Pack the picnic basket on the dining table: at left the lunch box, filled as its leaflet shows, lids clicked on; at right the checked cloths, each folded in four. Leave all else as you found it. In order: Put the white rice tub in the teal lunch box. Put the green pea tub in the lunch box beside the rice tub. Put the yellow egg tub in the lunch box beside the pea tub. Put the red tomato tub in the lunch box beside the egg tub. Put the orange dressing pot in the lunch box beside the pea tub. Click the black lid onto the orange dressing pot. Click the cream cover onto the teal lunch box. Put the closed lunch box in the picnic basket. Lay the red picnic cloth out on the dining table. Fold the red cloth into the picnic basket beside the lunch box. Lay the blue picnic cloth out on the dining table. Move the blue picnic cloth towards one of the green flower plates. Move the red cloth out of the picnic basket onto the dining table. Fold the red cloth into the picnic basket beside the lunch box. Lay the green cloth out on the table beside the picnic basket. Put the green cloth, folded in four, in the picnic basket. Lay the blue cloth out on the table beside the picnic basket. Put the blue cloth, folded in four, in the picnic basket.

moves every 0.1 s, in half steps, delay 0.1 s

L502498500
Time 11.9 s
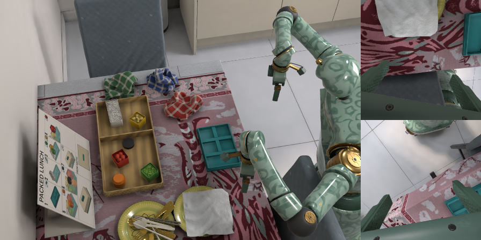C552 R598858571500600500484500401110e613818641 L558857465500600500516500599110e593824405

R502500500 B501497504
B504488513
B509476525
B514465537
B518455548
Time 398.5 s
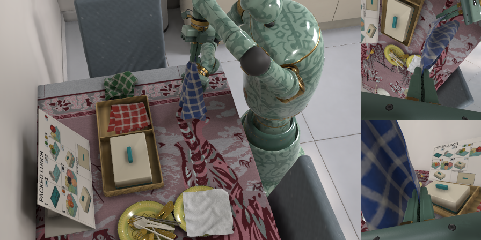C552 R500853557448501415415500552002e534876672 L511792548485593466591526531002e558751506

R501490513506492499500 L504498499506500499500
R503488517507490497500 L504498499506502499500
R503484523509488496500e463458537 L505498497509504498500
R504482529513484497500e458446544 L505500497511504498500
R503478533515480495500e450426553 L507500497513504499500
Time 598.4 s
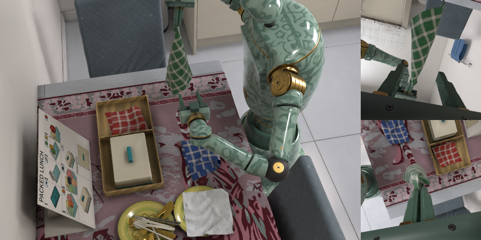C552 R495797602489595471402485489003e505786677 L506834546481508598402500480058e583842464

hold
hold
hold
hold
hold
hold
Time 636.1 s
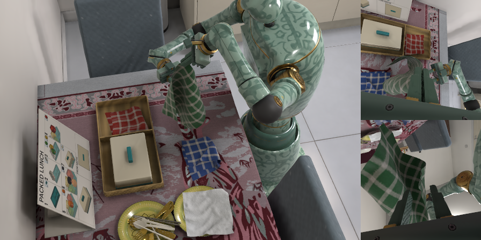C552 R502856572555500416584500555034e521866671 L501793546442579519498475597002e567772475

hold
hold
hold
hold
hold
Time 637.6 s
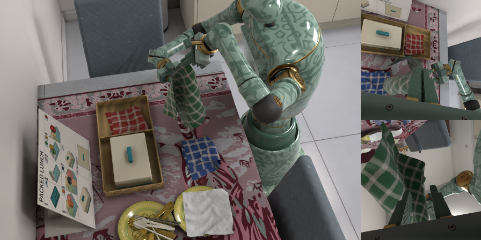C552 R502856572555500416584500555034e521866671 L501793546442579519498475597002e567772475

hold
hold
hold
hold
hold
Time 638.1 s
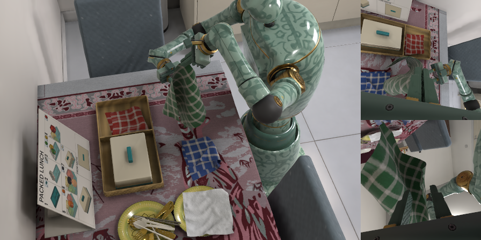C552 R502856572555500416584500555034e521866671 L501793546442579519498475597002e567772475

hold
hold
hold
hold
hold
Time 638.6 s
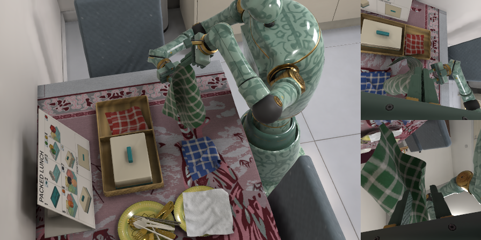C552 R502856572555500416584500555034e521866671 L501793546442579519498475597002e567772475

hold
hold
hold
hold
hold
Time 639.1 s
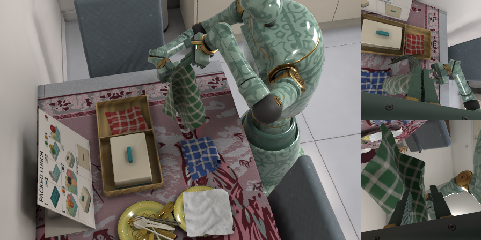C552 R502856572555500416584500555034e521866671 L501793546442579519498475597002e567772475

hold
hold
hold
R503498497502500502500
R505498495505500503500
R508498491509500506500
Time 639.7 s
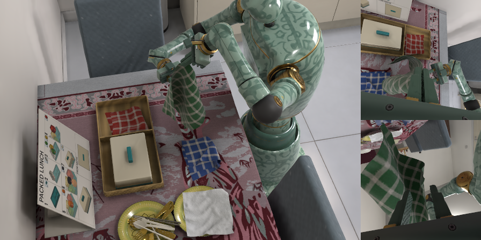C552 R503856572555502416584500555034e520865671 L501793546442579519498475597002e567772475

R508498490512500509497
R511496486516500512500
R514496483518500512500
R516496483520500512500
R515496485520500512500
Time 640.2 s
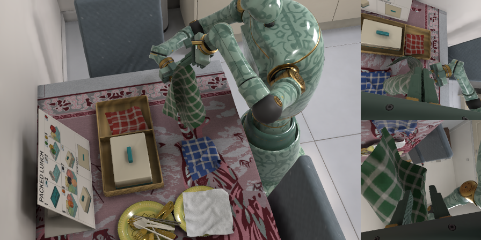C552 R505856568554520418584500555031e516860671 L501793546442579519498475597002e567772475

R513496486516500512500
R511496488514500509500
R508496491511500506500
R505496495507500506500
R503498497
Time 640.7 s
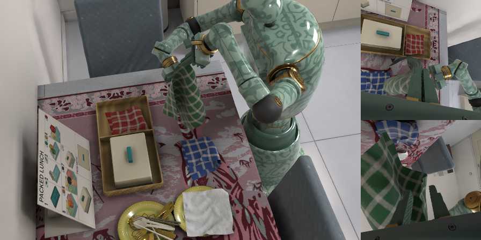C552 R508855565552533421584500555031e512856670 L501793546442579519498475597002e567772475

hold
R502500500
hold
hold
hold
R505500495500500500497
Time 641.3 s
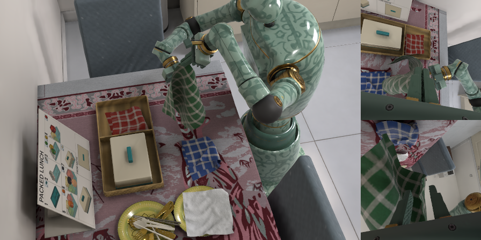C552 R508855565552534421584500555031e512855670 L501793546442579519498475597002e567772475

R508502490500500500496
R514504484
R517504479
R517506479
R514506481
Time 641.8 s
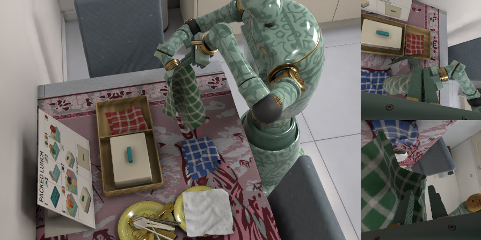C552 R511856560552534421584500555027e512857667 L501793546442579519498475597002e567772475

R511504486502500500497
R508504491
R503502495
hold
hold
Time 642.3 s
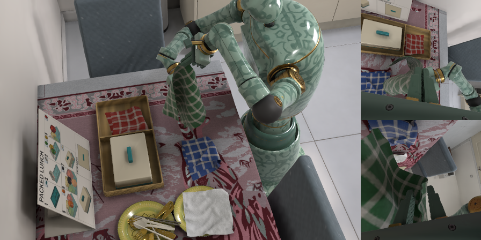C552 R512857558552535422584500555024e512857665 L501793546442579519498475597002e567772475

hold
hold
R502498500500502500495
hold
hold
hold
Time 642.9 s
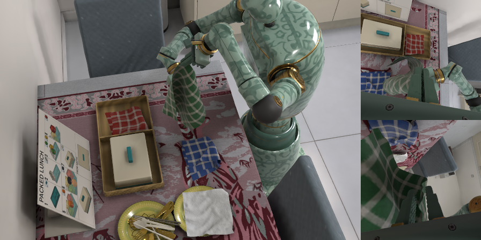C552 R513857558551535421584500554019e512857665 L501793546442579519498475597002e567772475

R500500502500498500494
hold
hold
hold
R502498500500500500496
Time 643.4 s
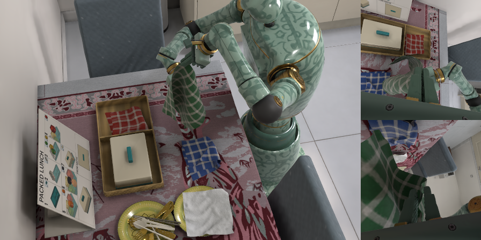C552 R512857558552535422584500555013e512857665 L501793546442579519498475597002e567772475

hold
R502500500500502500497
hold
R500500500500500500506
R500498500
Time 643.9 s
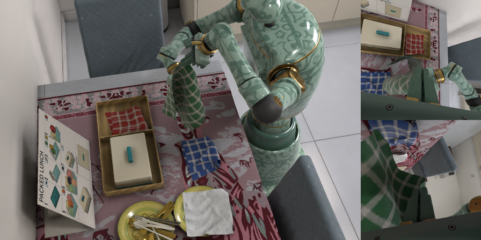C552 R513857558551534421584499554002e512858665 L501793546442579519498475597002e567772475

hold
hold
R502500500500500502495
hold
hold
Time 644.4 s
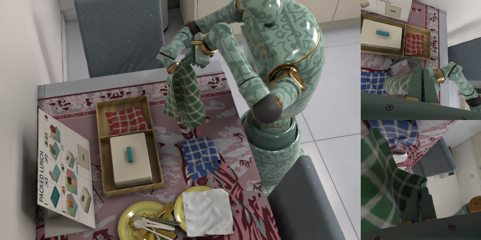C552 R513857558551535421584500555002e512858665 L501793546442579519498475597002e567772475

R500498500
hold
hold
hold
hold
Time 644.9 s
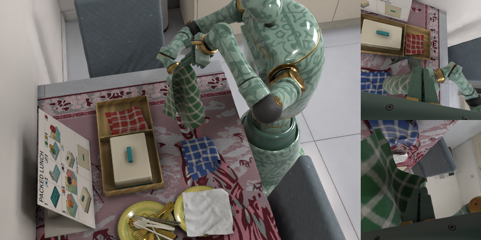C552 R512857558551535421584500554002e512857665 L501793546442579519498475597002e567772475

hold
hold
hold
hold
hold
hold
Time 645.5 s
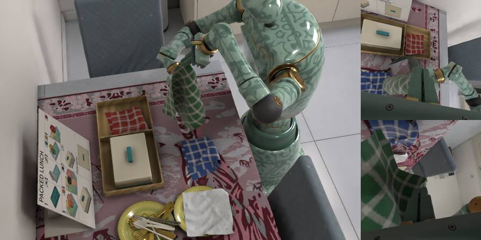C552 R513857558551535421584500555002e512857665 L501793546442579519498475597002e567772475

R499496506 L500500500500498500500
R494490509504502501500 L498502502500492498500
R489484514507504504500 L496502501501488496500
R488480520509504506500 L494502501501484496500
R484474525509504506500 L494504501501478494500
R480472528511504504500 L492506500503474495500
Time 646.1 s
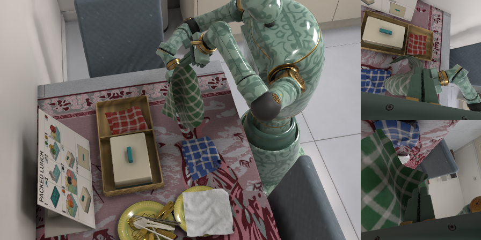C552 R510854561548540422585500552002e509852669 L499794546443581514487474596002e565769478

R479470530513504507500 L491506502504472493500
R477470530513506507500 L491506502502472492500
R479468530513506507500 L492506500502472492500
R479468530513504507500 L492506500502472492500
R479470530513504507500 L492506500502472492500
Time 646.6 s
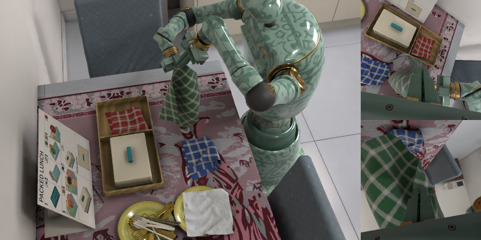C552 R504846570541552425588499548002e505841675 L497796546447585501461474588002e561765484

R477470530513506507500 L493508503501472494500
R477468532513506507500 L493506503501472494500
R479468532513506507500 L494506501502472492500
R479470532513506507500 L492508500504472493500
R477470530513506507500 L491508502504472493500
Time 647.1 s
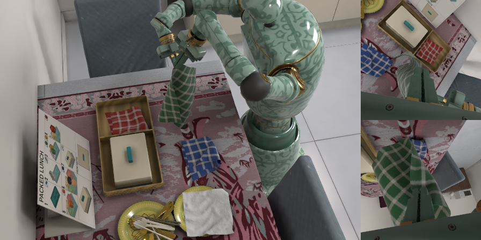C552 R498838578534563430590499543002e503829680 L494798547454588489438476575002e557762491

R477474530514506509500 L491510502504472493500
R477478530514506509500 L491514502506472493500
R475482530514506509500 L491520502508474493500
R473484529514508509500 L489522502509474494500
R473488529514508509500 L489524502511474494500
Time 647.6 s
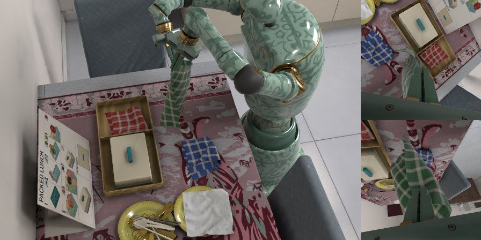C552 R491832586525574437593501538002e503819683 L492802547464592483419478555002e551762496

R475492530514508509500 L489526502511474496500
R473494529514508509500 L487528501511474496500
R473494531516508510500 L487530503513474495500
R473492529516508510500 L487530503513476495500
R473492529516508510500 L487528503511474496500
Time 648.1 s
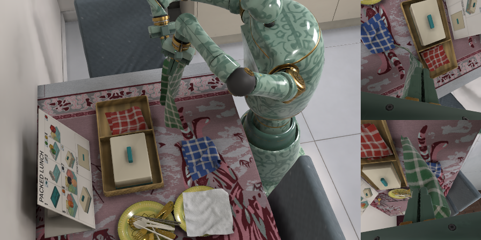C552 R483830595514584447595504531002e503812685 L488810548473595486408478531002e546767497

R473492529514508509500 L489528504511474496500
R473492531514508511500 L489528504513474497500
R473492531514508511500 L487528501513474495500
R473490529516508510500 L487528501511474494500
R473492529516510510500 L487528503511474496500
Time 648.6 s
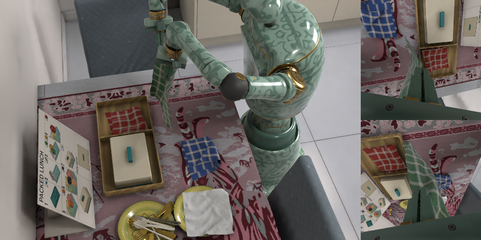C552 R476828603503591458596508525002e504806685 L484818549480598491402480506002e541773498

R475492530514508509500 L487526503511476496500
R478492528512508509500 L489524504511478496500
R481492523510506508500 L491520502509482496500
R486494516509504506500 L493514503507486497500
R492496510505504503500 L498510502504490499500
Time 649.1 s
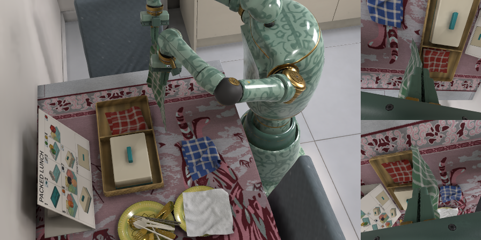C552 R470826610494595470597513520002e504801686 L481825549485599496402485484002e538778498

R497498505503502503500 L500504502
R499498504
hold
hold
hold
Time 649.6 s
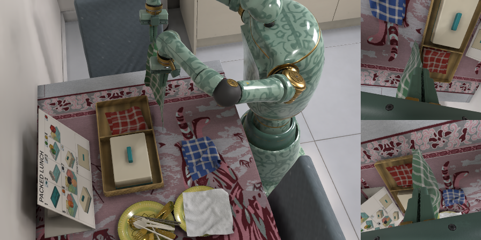C552 R469826611492596472597514519002e504801686 L481826550486599497403485481002e538779498

hold
hold
hold
hold
hold
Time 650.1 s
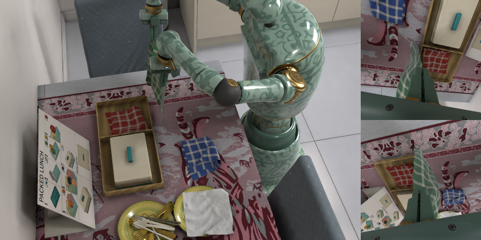C552 R469826611492596472597514519002e504801686 L481826550486599497403485481002e538779498

hold
hold
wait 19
L502500500
R502504500 L502506498500498498500
R503512503502500498500 L505512497
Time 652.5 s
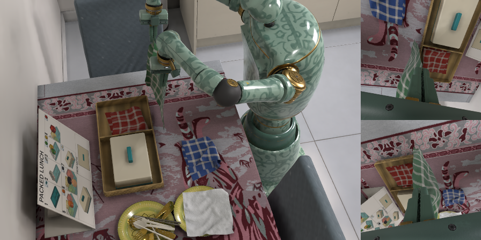C552 R469826611492596472597514519002e504801686 L481826550486599497403485481002e538779498

R505520505503502497500 L509520496503500497500
R509526506503502495500 L513526497503500495500
R517532508505500495500 L519534498502498492500
R523538509506500493500 L526540501502498490500
R531540509504500491500 L532542505502500488500
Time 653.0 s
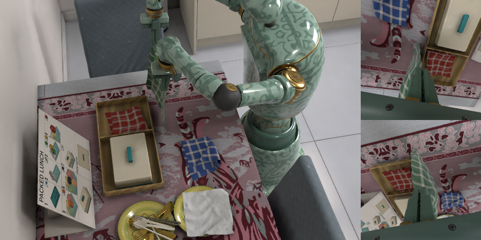C552 R472834613497597476598508519002e505804688 L485834549492600499402492480002e537783495

R537542510502500490500 L538540506502500488500
R541540509502500490500 L542540507502500490500
R545538510502500490500 L545538510502500490500
R549538510502500490500 L549538510502500490500
R551536511502500490500 L551536511502500492500
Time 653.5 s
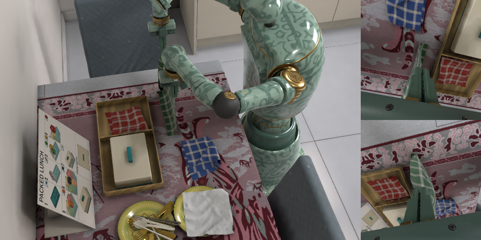C552 R482844615504597477598500519002e507809693 L495844551500600500402500480002e537789491

R553534511502500492500 L554534514502500492500
R555534512501500494500 L554534514502500492500
R555534512502500492500 L555534512501500494500
R554534514502500492500 L555534512501500494500
R555536512502500492500 L555534512502500492500
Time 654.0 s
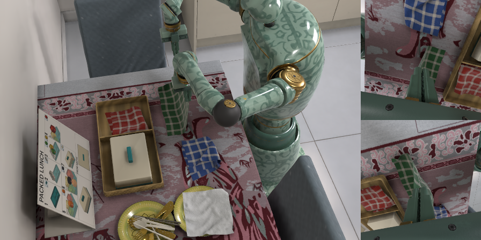C552 R497855618511597479598493519002e511814699 L510855554506600502402507480002e538795487

R553536511501500494500 L554536514502500492500
R553536511502500492500 L555536512502500492500
R553536511502500492500 L553536511502500492500
R553538511502500492500 L551538511502500492500
R551540511502500492500 L550540513502500492500
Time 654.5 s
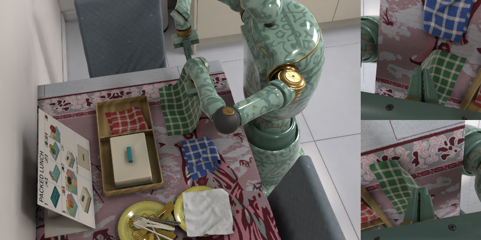C552 R512865621517596480597487519002e515819703 L525865557513599503403513480002e538803486

R549540510504500493500 L550540513502500492500
R549538510504500493500 L549538510502500492500
R543534509502500492500 L543534509502500492500
R535528507 L537528508501500494500
R527522506501500496500 L527520506501500496500
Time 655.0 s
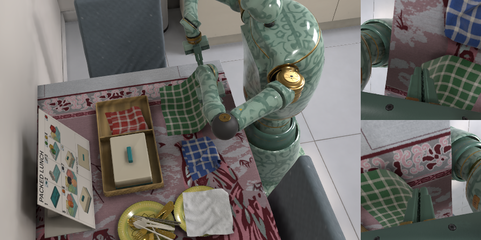C552 R523874623522596481596481519002e518824706 L536874559519598504404519480002e537810486

R520514504501500496500 L520514504
R512506502 L512508502502500498500
hold
hold
L500498500
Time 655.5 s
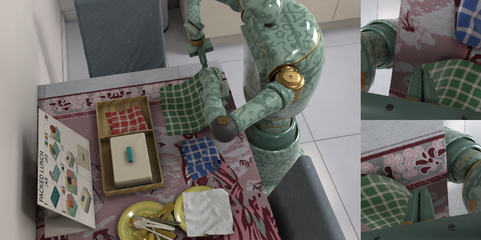C552 R526877624524595481596479519002e519825706 L539877560520598505404521481002e537812486

hold
hold
hold
hold
hold
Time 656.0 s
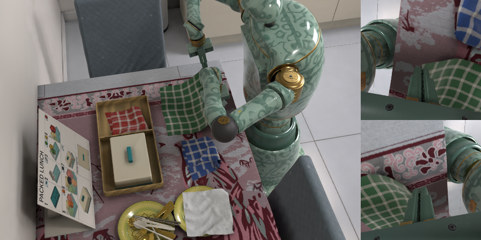C552 R526877624524595481596479519002e519825706 L539877560520598505404521481002e537812486

hold
R494502501 L494500499
R486504499500500498500 L484504497498500498500
R476506497 L475506495
R468508497502500498500 L467508493500500498500
R460510496503500497500 L459510491500500498500
R454512494503500497500 L451512490501500496500
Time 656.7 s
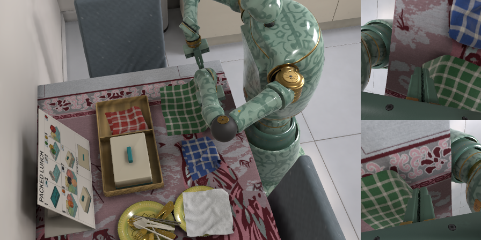C552 R520879623526595483596478519002e517826704 L533879559522597505404522481002e536812486

R452514494503500497500 L447514489501500494500
R452516494503500495500 L449516489501500494500
R452518494502500492500 L451518490501500494500
R453520492502500492500 L451520490502500492500
R455522490502500492500 L453522488502500492500
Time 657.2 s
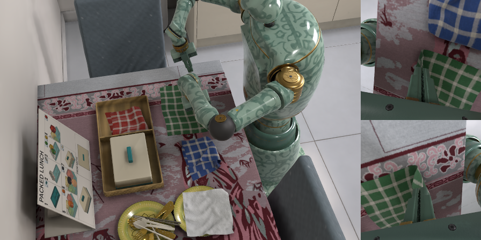C552 R507883622532594485594471519002e513828698 L519883556528596505406528481002e534814490

R457524491502500490500 L455522489502500490500
R459524491502500490500 L457524491502500490500
R460524494502500490500 L457524491502500490500
R462524494502500492500 L461526492502500492500
R467526493502500492500 L465526493502500492500
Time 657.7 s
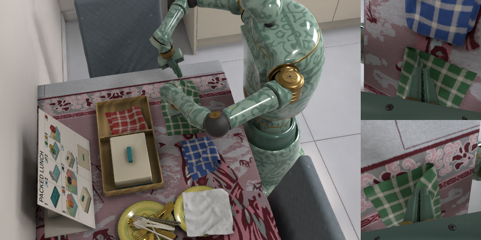C552 R495890620541590487591462519002e508832689 L507890554537593507409538482002e530818496

R469528493502502492500 L467528493502500492500
R471528494502500492500 L469528493502500492500
R475524495502500492500 L475526495502500492500
R480520496503500495500 L480520496501500494500
R486514497503500497500 L486514497501500496500
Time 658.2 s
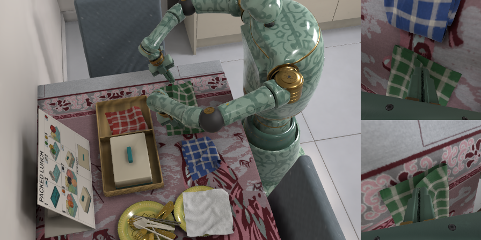C552 R487898618548587489587454518002e505835680 L498897552545589509413546483002e526822505

R492510498500500498500 L490510498500500498500
hold
R500500500 L498500500
hold
hold
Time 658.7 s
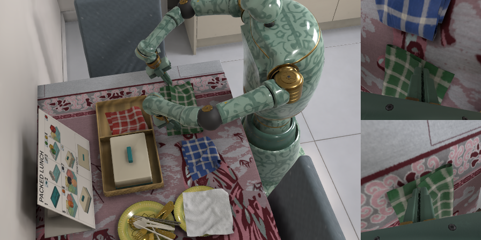C552 R486899618549586489587453518002e505836678 L496899552546589509413546483002e526823507

L502500500500500498500
hold
R500500500
R496502499500500498500 L498500500
R492504500499502496500 L492504498500500498500
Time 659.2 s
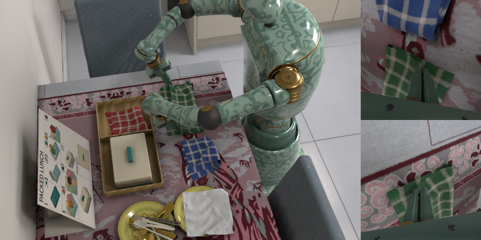C552 R485900618550586489586452517002e504836678 L496899552546588509414547483002e526824507

R486506499499502494500 L488508498501500494500
R482508498499502494500 L484510497501500494500
R480510498499502494500 L485510495501500494500
R480510500499502496500 L485510495501500494500
R484506501499502496500 L486508497501500494500
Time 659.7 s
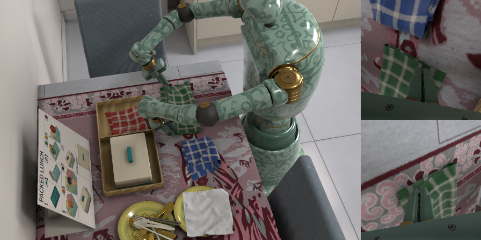C552 R480902618554583487584448516002e503838672 L492902551551585510416552483002e524827515

R490504500 L490504500
R496502499500500498500
hold
L502500498
hold
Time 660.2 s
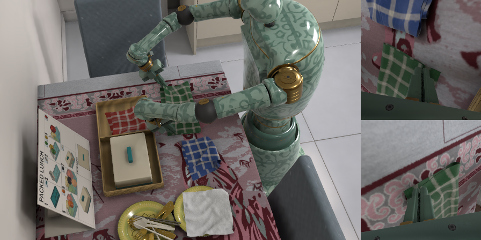C552 R479903618555582487583447516002e503838669 L490903551552585510417553483002e523828518

hold
hold
R494500499 L494500499
R490502498498500500500 L490502498
L492502498
R498500500
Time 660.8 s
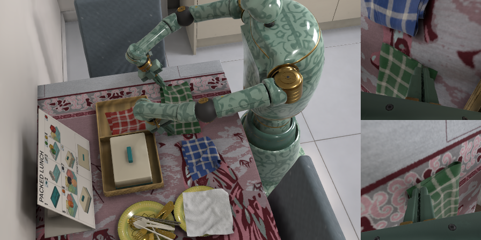C552 R477903618556582486583447517002e502838668 L489903550552585510417553483002e523828520

hold
hold
hold
hold
R502498500500500502510 L500498500500498500510
R500498500500500502513 L500498500500498500513
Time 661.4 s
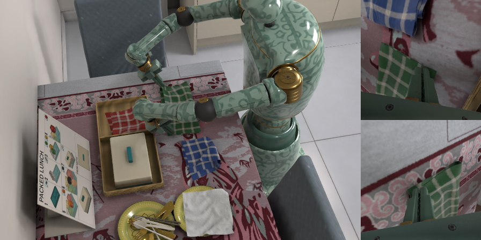C552 R477903618555582486583447517012e502838668 L489903550552585510417553483008e523828520

R498496500 L498496498
R496492499502498502500 L497492497500500502500
R492488498501498506500 L492488498499500506500
R490484498498500508503 L488484498498500508503
R486480497498500510500 L484480497498500510500
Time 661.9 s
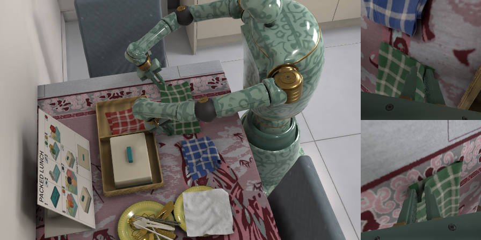C552 R475901617552584486585450517018e502837668 L487901550549587510415550482018e523826519

R484478497498500510506 L484478497498500510506
R486472497497500514500 L486472497497500514500
R490466498496500520506 L488466498496500520506
R494454499494500527500 L492456498494500527500
R496450499494500529500 L496450499494500529500
